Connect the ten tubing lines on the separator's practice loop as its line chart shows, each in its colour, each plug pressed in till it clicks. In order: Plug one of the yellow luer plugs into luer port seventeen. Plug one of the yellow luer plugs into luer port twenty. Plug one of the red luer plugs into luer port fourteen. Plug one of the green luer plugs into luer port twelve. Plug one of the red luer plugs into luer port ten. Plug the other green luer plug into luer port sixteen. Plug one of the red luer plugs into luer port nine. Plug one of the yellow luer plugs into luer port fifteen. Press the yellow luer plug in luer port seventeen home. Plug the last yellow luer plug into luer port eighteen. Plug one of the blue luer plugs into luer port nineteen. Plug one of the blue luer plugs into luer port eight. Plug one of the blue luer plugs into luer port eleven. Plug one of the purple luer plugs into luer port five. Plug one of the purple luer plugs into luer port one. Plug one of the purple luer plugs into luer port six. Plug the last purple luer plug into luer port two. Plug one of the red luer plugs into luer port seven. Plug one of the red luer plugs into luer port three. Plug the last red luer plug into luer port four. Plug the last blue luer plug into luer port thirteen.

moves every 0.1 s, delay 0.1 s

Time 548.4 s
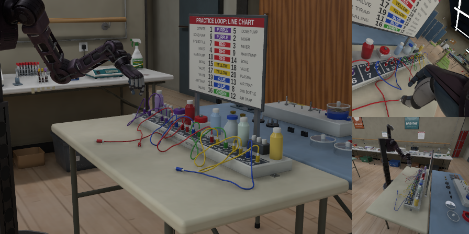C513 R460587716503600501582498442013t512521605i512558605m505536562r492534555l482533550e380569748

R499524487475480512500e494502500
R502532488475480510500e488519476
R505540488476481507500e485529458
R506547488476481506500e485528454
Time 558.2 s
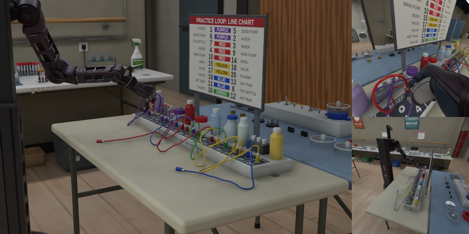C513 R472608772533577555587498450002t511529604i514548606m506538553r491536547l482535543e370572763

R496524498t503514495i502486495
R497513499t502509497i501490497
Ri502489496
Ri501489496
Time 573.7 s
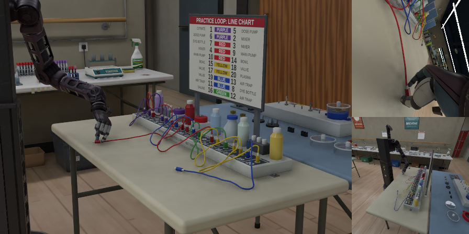C513 R423633707473590466567493426014t513521604i513557605m505536562r492534555l482532550e360573764

hold
hold
hold
hold
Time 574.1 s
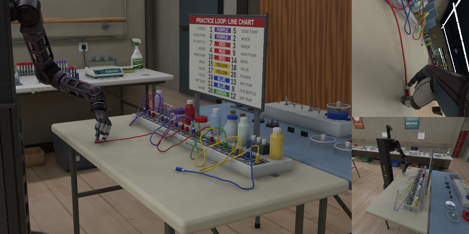C513 R423633707473590466567493426014t513521604i513557605m505536562r492534555l482532550e360573764

hold
hold
hold
hold
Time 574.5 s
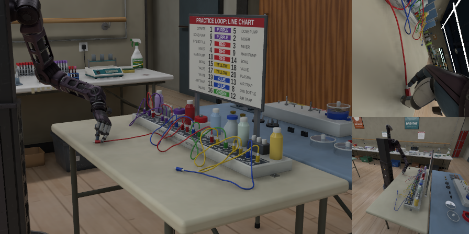C513 R423633707473590466567493426014t513521604i513557605m505536562r492534555l482532550e360573764

hold
hold
hold
R499496500
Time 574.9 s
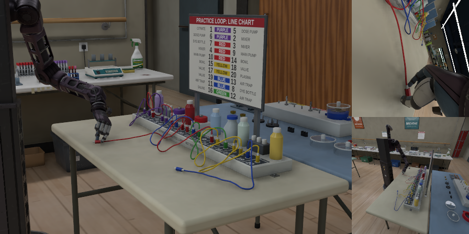C513 R423633707473590466567493426014t513521604i513557605m505536562r492534555l482532550e360573764

R499491500
R499480500
R499471500
R499464500
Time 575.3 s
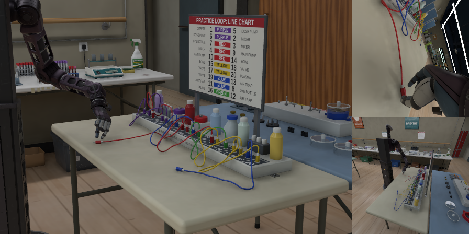C513 R423628707473590466567493426014t513521604i513557605m505536562r492534555l482532550e359572765

R499465500
R499468500
R499475500
R500484499
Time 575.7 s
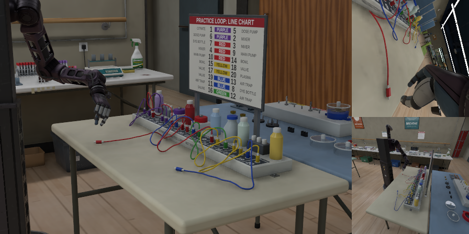C513 R423615708473590466567493426014t513521604i513557605m505536562r492534555l482532550e359569770

R500492499
hold
hold
hold
B503501495
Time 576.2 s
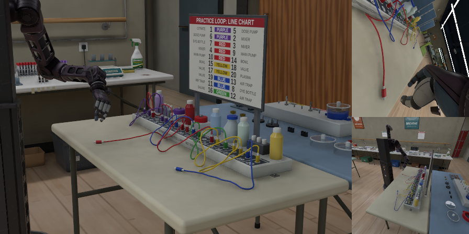C513 R423612707473590466567493426014t513521604i513557605m505536562r492534555l482532550e360568771

B511502482
B521503464
B530504448
B535505440
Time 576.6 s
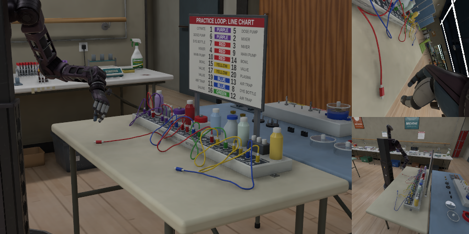C513 R422612705470590468562493422014t513521604i513557605m505536562r492534555l482532550e362568773

B536505439
R499499501 B530505449
B520503465
B509501484
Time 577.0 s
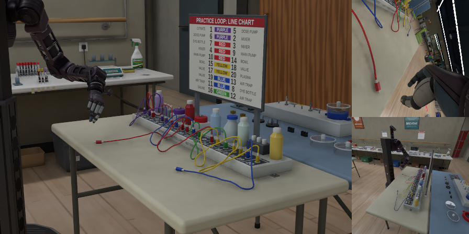C513 R417611703466590473548492413014t513521604i513557605m505536562r492534555l482532550e369568778

hold
hold
hold
hold
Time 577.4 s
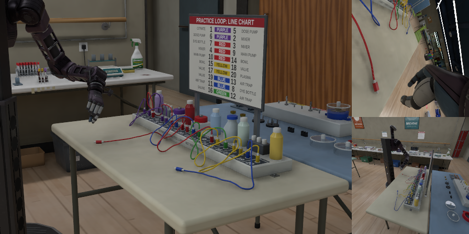C513 R417612701465590474547493412014t513521604i513557605m505536562r492534555l482532550e371568778

hold
hold
hold
R499502500
R499508500e500509500
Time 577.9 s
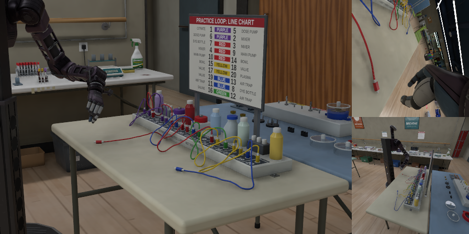C513 R417612702465590474547493412014t513521604i513557605m505536562r492534555l482532550e371568779

R499517500e501518500
R499522500e501524500
R500521500e501523500
R499515500e501517500
